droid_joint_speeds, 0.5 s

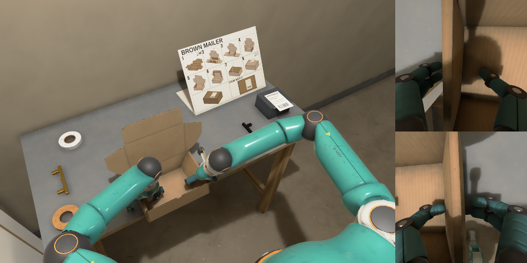R joints 109 46 -87 104 -116 70 0, 558 -38 21, 41 5 -91, -1 -100 -6, 41, tips 0 -35 131, 12 23 130, -12 24 130. L joints 107 58 -85 97 -101 80 -27, 567 184 24, 18 14 -97, -1 -99 -14, 69, tips 0 43 143, 12 -43 145, -12 -43 145. Torso joints 399. Base. Camera 45 276 930, 58 -34 -74, -50 -87 1

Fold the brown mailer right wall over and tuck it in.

[-0.05, 0.03, 0.00, 0.08, -0.05, -0.05, 0.05, 0.75, 0.000, 0.000, 0.000, 0.000, -0.015, 0.000, 0.000, -0.015, 0.000, 0.00, 0.00, 0.00, 0.00, 0.00, 0.00, 0.00, 0.37, 0.000, 0.000, 0.003, 0.000, 0.000, 0.000, 0.000, 0.000, 0.000, 0.000, 0.000, 0.000, 0.000]
